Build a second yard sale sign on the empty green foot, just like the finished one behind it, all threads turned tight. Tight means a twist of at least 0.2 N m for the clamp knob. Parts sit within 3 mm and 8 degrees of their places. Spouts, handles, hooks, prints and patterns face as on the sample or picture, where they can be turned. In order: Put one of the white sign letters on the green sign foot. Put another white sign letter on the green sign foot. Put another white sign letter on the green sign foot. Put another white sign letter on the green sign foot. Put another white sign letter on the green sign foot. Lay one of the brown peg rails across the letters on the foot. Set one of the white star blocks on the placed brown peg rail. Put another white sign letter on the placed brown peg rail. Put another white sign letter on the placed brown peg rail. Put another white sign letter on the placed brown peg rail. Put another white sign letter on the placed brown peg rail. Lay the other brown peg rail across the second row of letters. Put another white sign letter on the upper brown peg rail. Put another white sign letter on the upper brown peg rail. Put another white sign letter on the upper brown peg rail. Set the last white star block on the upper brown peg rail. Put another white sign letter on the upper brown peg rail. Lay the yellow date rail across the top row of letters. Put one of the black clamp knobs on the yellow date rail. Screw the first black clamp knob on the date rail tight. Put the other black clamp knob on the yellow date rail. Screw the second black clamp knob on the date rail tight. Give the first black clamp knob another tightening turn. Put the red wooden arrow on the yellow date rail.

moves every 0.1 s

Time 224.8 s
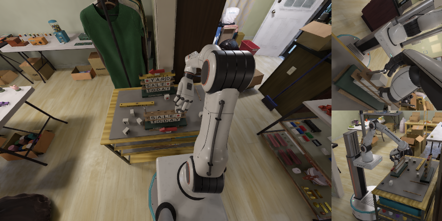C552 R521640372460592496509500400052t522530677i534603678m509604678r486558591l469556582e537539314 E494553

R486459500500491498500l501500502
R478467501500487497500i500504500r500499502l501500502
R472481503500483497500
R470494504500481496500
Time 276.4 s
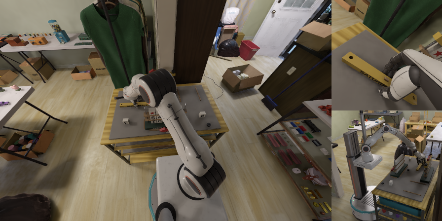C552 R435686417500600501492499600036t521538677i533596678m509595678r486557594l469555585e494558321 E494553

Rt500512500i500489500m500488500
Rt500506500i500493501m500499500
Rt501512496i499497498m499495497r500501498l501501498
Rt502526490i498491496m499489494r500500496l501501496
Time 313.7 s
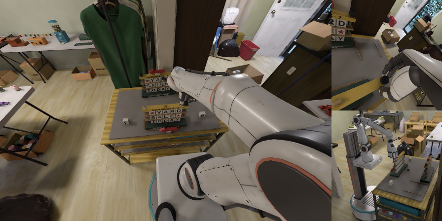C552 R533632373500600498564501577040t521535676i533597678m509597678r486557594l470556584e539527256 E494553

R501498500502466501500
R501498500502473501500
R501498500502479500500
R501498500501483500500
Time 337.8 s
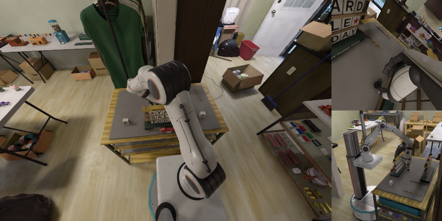C552 R485671395500600500598500521048t521532677i534601678m509601678r486557594l470555585e502548315 E494553

R501504499
R501511498
R502520497501501501500
R502527497
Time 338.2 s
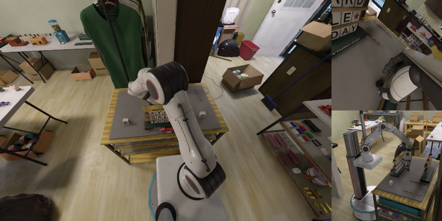C552 R485678395500600500598500520048t521532677i534601678m509601678r486557594l470555585e501549317 E494553

R502527497
R501521498
R501512499
hold
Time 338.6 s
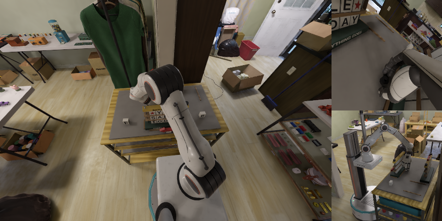C552 R485686394500600501598500520048t521532677i534601678m509601678r486557594l470555585e499553320 E494553

hold
hold
Rt501502500i500499500
Rt501508500i500493500m500494500
Rt500513500i500487500m500489500
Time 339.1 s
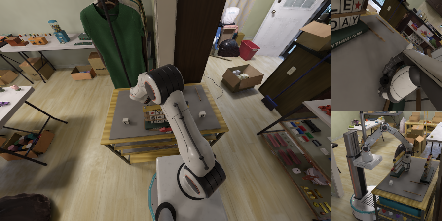C552 R485686394499600501598500520044t521534677i534599678m509600678r486557594l470555585e499553320 E494553

Rt500512500i500487500m500488500
Rt500511500i500487500m500488500
Rt500508500i500493500m500495500
Rt500501499i499497499m500499500
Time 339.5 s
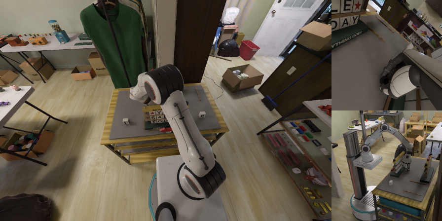C552 R485686394499600501598500520022t521544678i535587679m509587679r486557594l470555585e499553320 E494553

R501500499t501507497i499495497m500498498r500500499l500501499
Rt502514495i498492497m500495497r500500496l501500496
Rt502518495i498491497m499493497
Rr500500496l501501496
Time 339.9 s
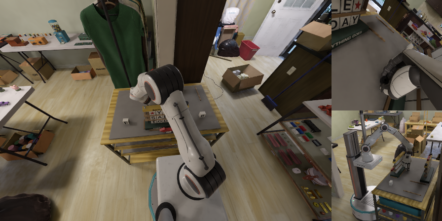C552 R485686394499600501598500520020t521545676i534587678m509587677r486557591l470555582e499553320 E494553

Ri498490497r500500496l501501496
Rm500494498r500501496
Rr500501496l500501497
Rr500501496l500501497
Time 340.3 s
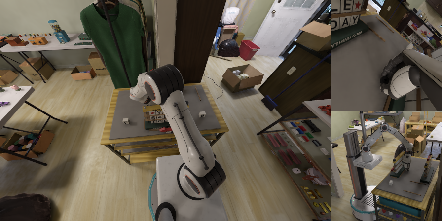C552 R485686394499600501598500520020t520545676i534587678m508587677r486557586l470557578e499553320 E494553

hold
R501493500r500501496l500501497
R500484501499498500500
R498471504496495500500l500501497
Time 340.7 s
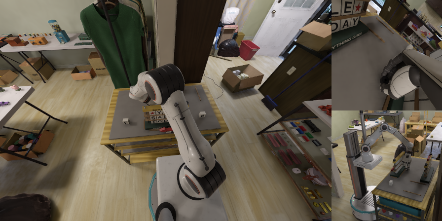C552 R485683395499600500598501522020t520545676i534587678m509587677r486558582l469558574e500552319 E494553

R496461506493491500500r499502498l500501498
R494457508492487499500
R493458507492485499500
R493463505492484499500t503516496r500502499
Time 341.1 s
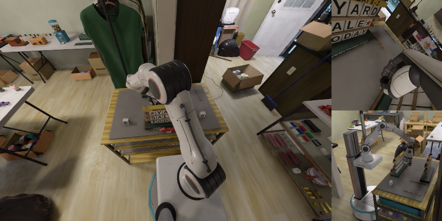C552 R482667397501600490593502536020t520545676i534587678m509587677r486560580l469559572e503547315 E494553

R494465503493483498500
R494468501494483498500
R494471499496483499500
R495472497498482499500
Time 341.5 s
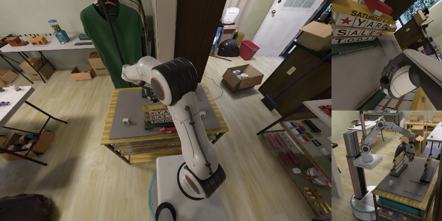C552 R479651398508598481579505560020t521545677i534587678m509587677r486561579l469559572e506543310 E494553

R496474494499482499500
R496478491499482500500
R496481491500482501500
R497482490501482502500
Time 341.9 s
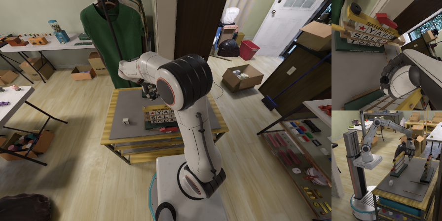C552 R477642395514597483559506580020t521545677i534587678m509587677r486561579l469559572e511537301 E494553

R498482488502483502500
R498484487502483502500
R498486487501482503500
R499487487501482503500
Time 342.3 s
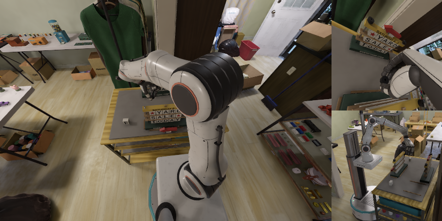C552 R476635390516598489535505594020t521545677i534587678m509587677r486561579l469559572e519531290 E494553

R499487487502483503500
R499488487502483504500
R499489488501483504500
R499490489500483504500
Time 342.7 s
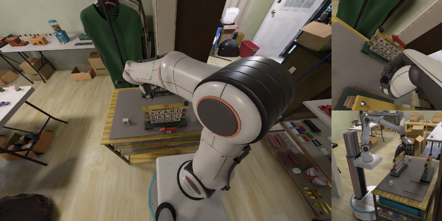C552 R475630385514599496508503600020t521545677i534587678m509587677r486561579l469559572e527527280 E494553

R499491489500483503500
R499492490500482503500
R499492490500482503500
R499492491500483504500
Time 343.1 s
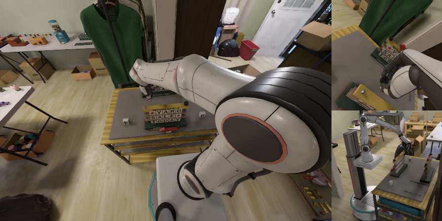C552 R473627381511599499481503598020t521545677i534587678m509587677r486561579l469559572e534526272 E494553

R499493491500483503500
R499493492500482503500
R498493493500482503500
R498494493499482502500
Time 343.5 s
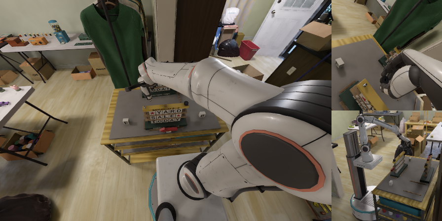C552 R472625378508600502458502591020t521545677i534587678m509587677r486561579l469559572e537526266 E494553

R498495493499482502500
R498496494499483502500
R498496494499483502500
R498496494499482502500
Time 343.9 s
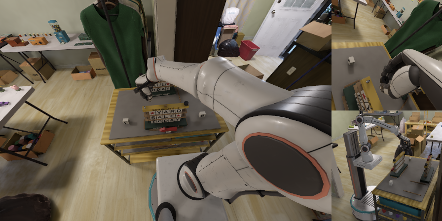C552 R471623375506600504432501574020t521545677i534587678m509587677r486561579l469559572e538526265 E494553

R497496493498482502500
R497497493498482502500
R497498494498482502500
R497498493498482502500
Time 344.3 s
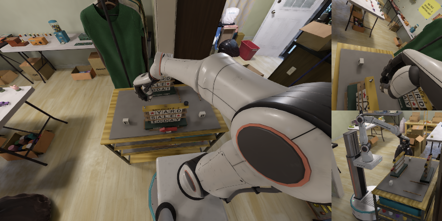C552 R469622372503600504414500552020t521545677i534587678m509587677r486561579l469559572e536526267 E494553

R497499493498482502500
R497499493498482502500
R497500493497483502500
R497502493497482501500
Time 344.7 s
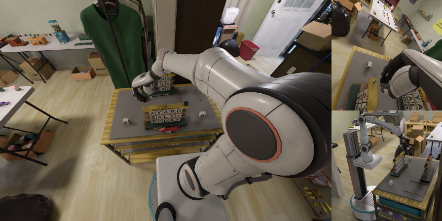C552 R467621369500600503405499530020t521545677i534587678m509587677r486561579l469559572e535526272 E494553

R497505493498483501500
R498508494498486501500
R499510495498490501500
R500508497498495500500
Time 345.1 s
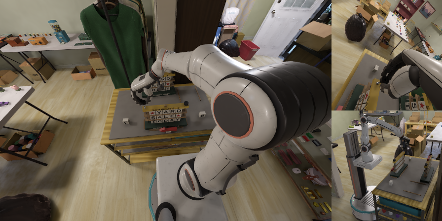C552 R466624367499600501400498507020t521545677i534587678m509587677r486561579l469559572e532527278 E494553

hold
R501500499
hold
hold
hold
